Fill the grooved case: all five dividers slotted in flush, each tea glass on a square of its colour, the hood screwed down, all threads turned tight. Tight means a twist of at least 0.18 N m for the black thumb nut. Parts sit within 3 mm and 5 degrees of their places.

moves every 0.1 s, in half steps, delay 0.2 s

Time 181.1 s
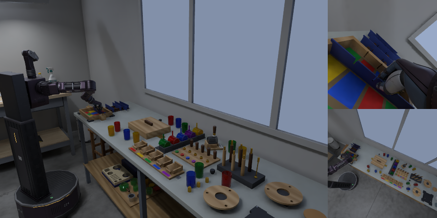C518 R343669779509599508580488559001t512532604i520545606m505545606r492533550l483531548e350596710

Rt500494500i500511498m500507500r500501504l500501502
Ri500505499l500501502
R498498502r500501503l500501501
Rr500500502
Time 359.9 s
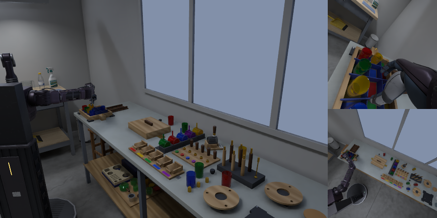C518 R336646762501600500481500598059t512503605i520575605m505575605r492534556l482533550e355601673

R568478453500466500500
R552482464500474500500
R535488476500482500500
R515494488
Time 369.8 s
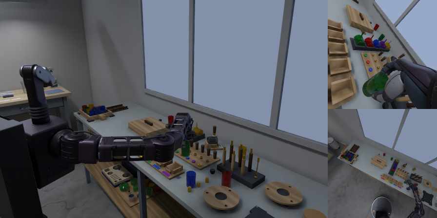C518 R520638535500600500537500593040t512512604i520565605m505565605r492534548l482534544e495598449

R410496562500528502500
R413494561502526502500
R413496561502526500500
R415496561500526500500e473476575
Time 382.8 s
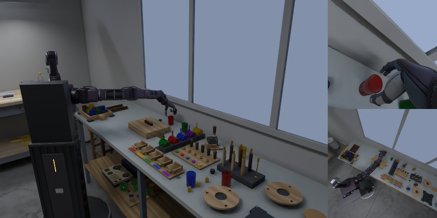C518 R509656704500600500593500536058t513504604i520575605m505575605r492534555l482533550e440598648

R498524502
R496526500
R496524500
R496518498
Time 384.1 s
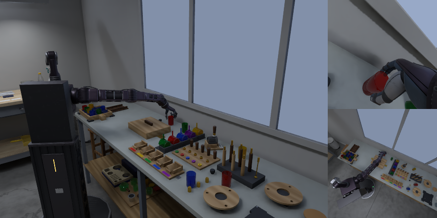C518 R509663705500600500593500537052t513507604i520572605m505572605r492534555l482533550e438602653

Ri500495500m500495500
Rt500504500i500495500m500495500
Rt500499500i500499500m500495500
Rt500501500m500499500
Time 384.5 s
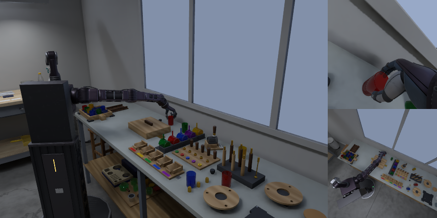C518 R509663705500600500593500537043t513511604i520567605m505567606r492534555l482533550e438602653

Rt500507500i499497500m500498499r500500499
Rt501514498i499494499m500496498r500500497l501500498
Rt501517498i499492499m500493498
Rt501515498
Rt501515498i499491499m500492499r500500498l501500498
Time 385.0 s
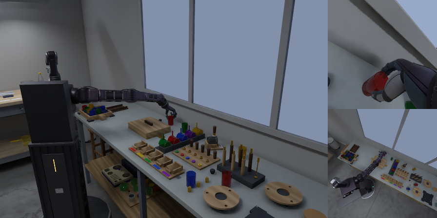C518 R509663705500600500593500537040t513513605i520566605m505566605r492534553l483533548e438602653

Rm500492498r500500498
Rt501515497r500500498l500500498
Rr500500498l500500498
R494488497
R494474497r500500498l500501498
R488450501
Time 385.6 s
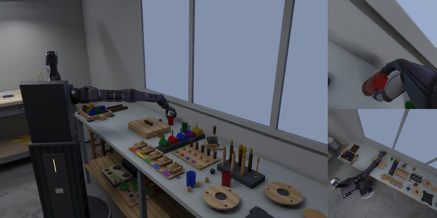C518 R509663705500600500593500537040t513512604i520566605m505565605r492534550l483533545e438602652

R477426505500496500500
R458418513500492500500i500492499m500493499r499501499l500501499
R435428521500490500500
R414448530500486500500
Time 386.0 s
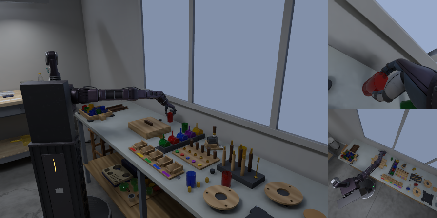C518 R506652706500600500592500539040t513512604i520565605m505565605r492534549l482534544e442595644

R401470535500484500500
R393484540500482502500r500501499
R391490540500482502500
R391492542500480502500
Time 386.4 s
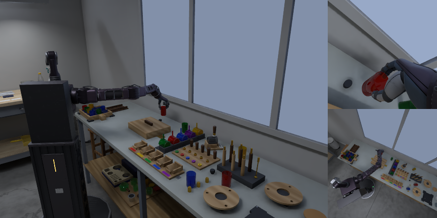C518 R489643712501600500588499547040t513513604i521565605m505565605r491535548l482534543e443593637

R391494540500480502500
R391492540498482502500
R391492540498482502500
R393492540500482500500
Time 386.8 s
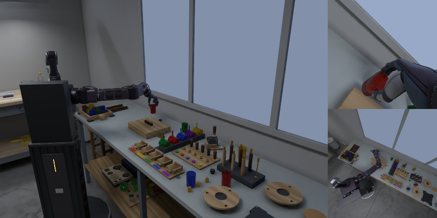C518 R468641721500600500581500559040t513513604i521565605m505565605r492535547l482535543e443593639

R391492542500480500500
R393492540500480500500
R393492540500480502500
R393490540500482502500
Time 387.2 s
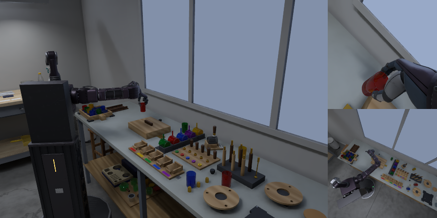C518 R446640729501600500573500569040t513513604i521565605m505565605r492535547l482535543e441593647

R393490540500482500500
R393490538500480500500
R391492538500480500500
R393490538500482500500
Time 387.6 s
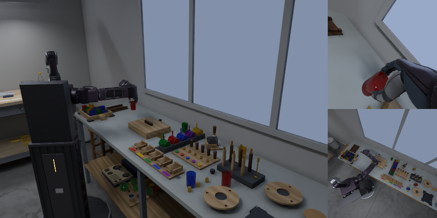C518 R424638738500600500563500578040t513513604i521565605m505565605r492535547l482535543e436594658

R393490540500480502500
R395490538500480502500
R393490538502482500500
R393490538502482500500
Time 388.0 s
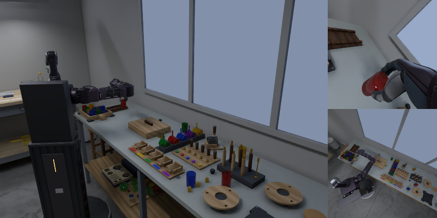C518 R402637746500600499551501586040t513513604i521565605m505565605r492535547l482535543e427595671

R393492538500482500500
R395492538500482500500
R395490538502482500500
R395490538502480500500
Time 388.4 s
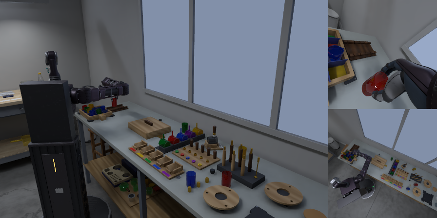C518 R383635753500600499541501591040t513513604i521565605m505565605r492535547l482535543e418595680

R393490538500480500500
R393490536500482500500
R391488538502482500500
R401498535502484500500
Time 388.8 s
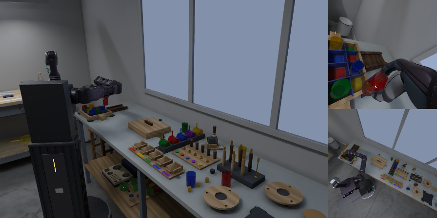C518 R359634763500600499527501596040t513513604i521565605m505565605r492535547l482535543e398595693

R414514528502486500500
R437528519500490500500
R467532510502494500500
R490526503
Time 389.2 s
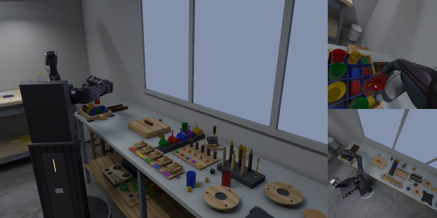C518 R340635770500600499516501599040t513513604i521565605m505565605r492535547l482535543e382596698

Re494416501
R498502498
hold
hold
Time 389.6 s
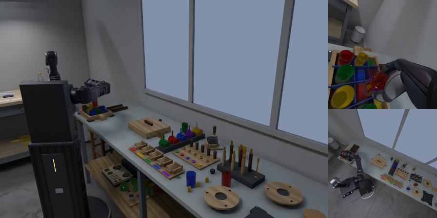C518 R337640771500600500513500599040t513513604i521565605m505565606r492535547l482535543e380588698

R500498498
hold
hold
hold
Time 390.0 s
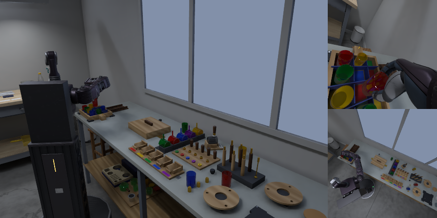C518 R338639771500600500515500599040t513513604i521565605m505565606r492535547l482535543e381586698

hold
hold
R500498496
hold
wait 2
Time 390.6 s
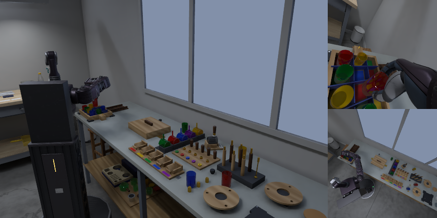C518 R338639771500600500515500599040t513513604i521565605m505565606r492535547l482535543e381586698

R500510500
R502524502
R502542500
R500556498
R498564498
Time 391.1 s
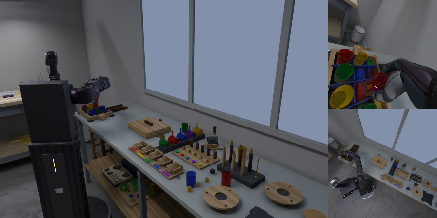C518 R339643771500600500515500599040t513513604i521565605m505565606r492535547l482535543e381589698

R498562498t502516498i498492499r500501500l500501500
R498552498500500500500
R500542498
R498530498
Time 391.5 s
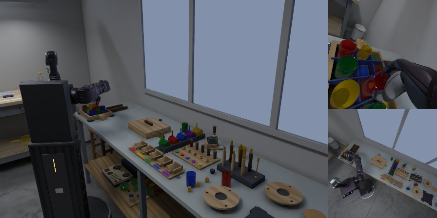C518 R339655771500600500515500599040t513513604i520566605m505565606r492536547l482535543e379597698

R498518498
R498508498
hold
hold
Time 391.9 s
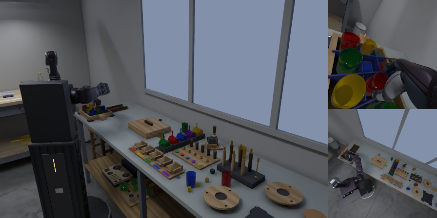C518 R339661771500600500515500599040t513513605i519566605m505565606r492536547l482535543e378599698

Rt500508499i500496499m500496499
R498502498t499500500i500499500m500499500
Rt500498500i500502500m500502500
Rt500496500i500504500m500504500
Rt500492500i500509500m500510500r500500501l500500501
Rr500499504l500498504
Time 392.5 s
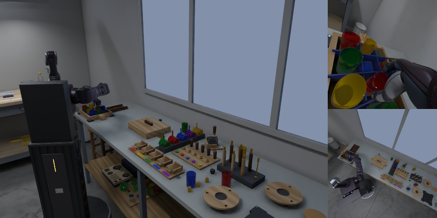C518 R339662771500600500515500599045t513510605i520568605m505567606r492536547l482535543e378600698

Rt499496500i500504500m500505500r500499503l500499503
Rr500498505l501498504
Rr500499504l501499503
Rr500499504
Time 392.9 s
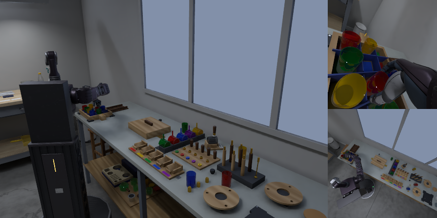C518 R339662771500600500515500599058t513504605i520575605m505575606r492535551l482534546e378600698

Rr500500502
R498490498l500500501
R498476498r500500501l500500501e502478502
R507460495500498500500e516468500
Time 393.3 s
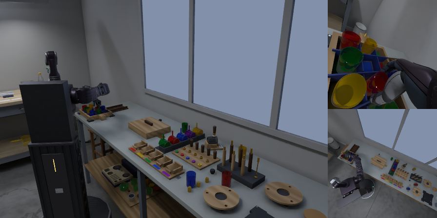C518 R339661771500600500515500599058t513504605i520575605m505575606r492534555l482533549e379600698

R519446488500494500500
R543446475500486500500
R567460459500476500500
R586472449500470500500
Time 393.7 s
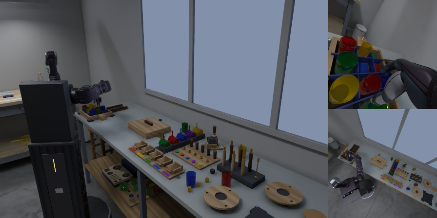C518 R343652769500600500510500599058t513504605i520575605m505575606r492534556l482533550e386593697

R593478446500468500500
R593480444498466500500
R591478446498466500500e596486436
R591478446500468500500e589484430
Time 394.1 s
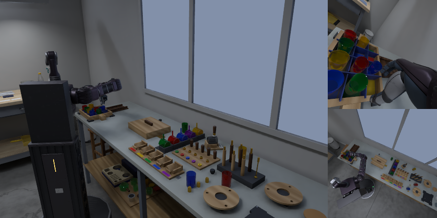C518 R361647759500600500488500599058t512504605i520575605m505575606r492534556l482533550e410589687

R593478446500468500500
R590480448498468500500
R584480451498470500500
R569482460500476500500
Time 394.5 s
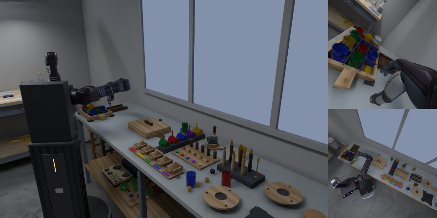C518 R380643748500600500466500594058t512504605i520575605m505575606r492534556l482533550e426588672

R548488471500482500500
R524494483
R509498493
hold
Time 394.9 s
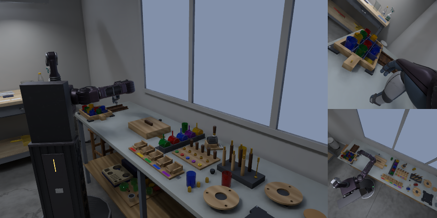C518 R391641742500600500454500589058t512504605i520575605m505575606r492534556l482533550e433588663

hold
R498498500500498500500
hold
hold
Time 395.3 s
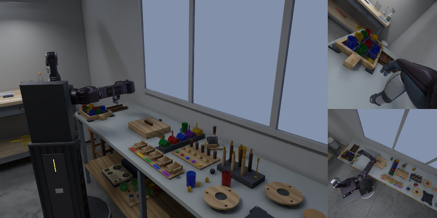C518 R392640742500600500453500588058t512504605i520575605m505575606r492534556l482533550e433588662

hold
R498500498 B497498499
B493495496
B488492493
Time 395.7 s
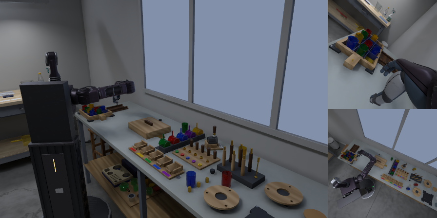C518 R392640742500600500453500588058t512504605i520575605m505575606r492534556l482533550e433589663

B483488491
B478485488
B474482485
B470479483
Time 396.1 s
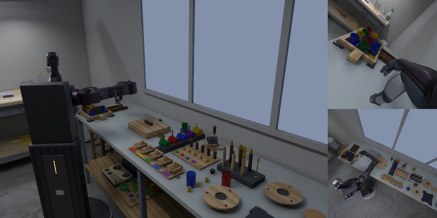C518 R401641733500600500455500590058t512504605i520575605m505575606r492534556l482533550e441589652

B465476481
B460474479
B456471477
B454469475
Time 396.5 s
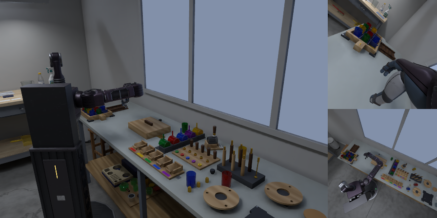C518 R419641714500600500461500592058t512504605i520575605m505575606r492534556l482533550e454589631

B451467473
B448465471
B446464470
B442462469
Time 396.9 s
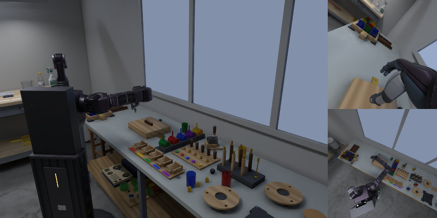C518 R440641689500600500467500594058t512504605i520575605m505575606r492534556l482533550e467589608

B441461468
B441461468
B439460467
B439460467
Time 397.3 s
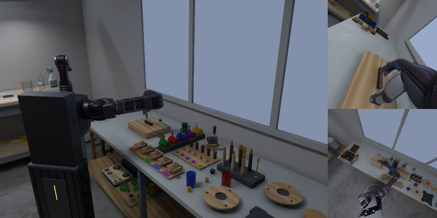C518 R466640653500600500476500597058t512504605i520575605m505575606r492534556l482533550e484589571

B439460467
B440460468
B441461468
B442462468
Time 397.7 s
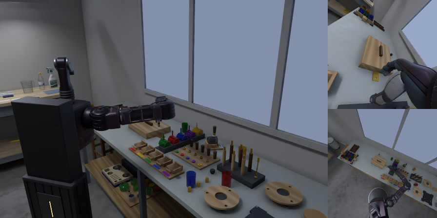C518 R491640607500600500488500599058t512504605i520575605m505575606r492534556l482533550e502589519

B444463469
B446464471
B448466472
B451467473
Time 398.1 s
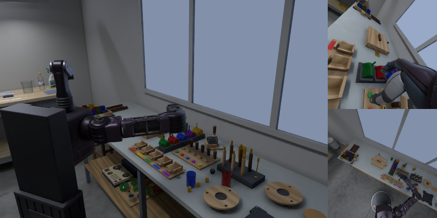C518 R508640568500600500497500600058t512504605i520575605m505575606r492534556l482533550e510589479

B455470476
B458472477
B462474479
B466476481
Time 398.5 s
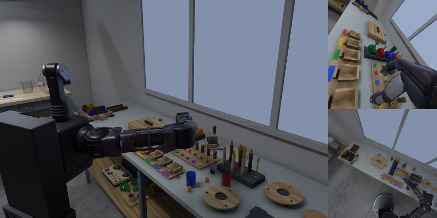C518 R519640534500600500505500600058t512504605i520575605m505575606r492534556l482533550e514589445

B470480484
B474483486
B480486489
B485489491
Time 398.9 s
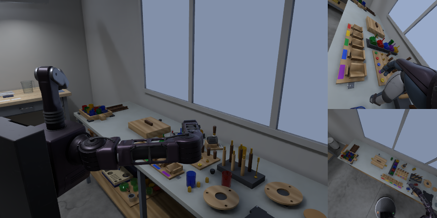C518 R525640511500600500510500600058t512504605i520575605m505575606r492534556l482533550e516589423

B489492494
B494496497
hold
hold
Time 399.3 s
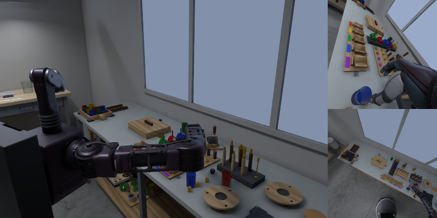C518 R527640502500600500512500599058t512504605i520575605m505575606r492534556l482533550e516589414

R498514500
R499528492500502500500
R498550484500504500500
R496566479
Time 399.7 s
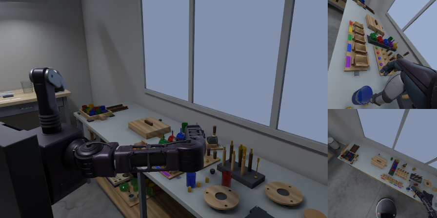C518 R527642503500600500512500599058t512504605i520575605m505575606r492534556l482533550e516589414

R496560483500502500500
R497542490
R497522494
R498506498500502498500
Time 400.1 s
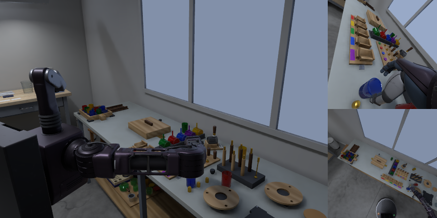C518 R527655499500600500514500599058t512504605i520575605m505575606r492534556l482533550e516593412

R498498500
hold
hold
R502506502t500498500i500502500m500502500
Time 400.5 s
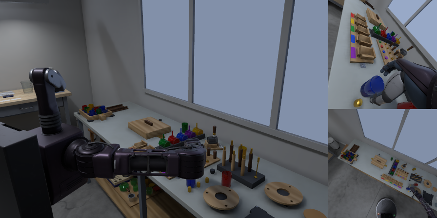C518 R527656499500600500515500599058t512504605i520575605m505575606r492534556l482533550e516594412

R508514503
R508522503498500502500
R504526500
R500524500500500500500
R498520500
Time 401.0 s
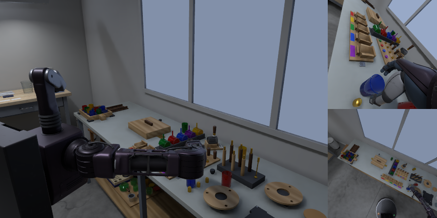C518 R529659499499600499515501599062t512502605i520576605m505576606r492534556l482533550e516595414

R496512500
hold
hold
R498498500
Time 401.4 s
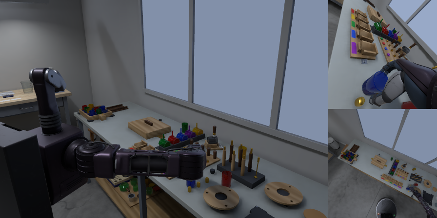C518 R529663499500600500515500599062t512502605i520576605m505577606r492534556l482533550e516596414

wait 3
R498500500t500504500i500495500m500495500
hold
Ri500495500m500495500
Rt500504500i500495500m500495500
Ri500495500m500495500
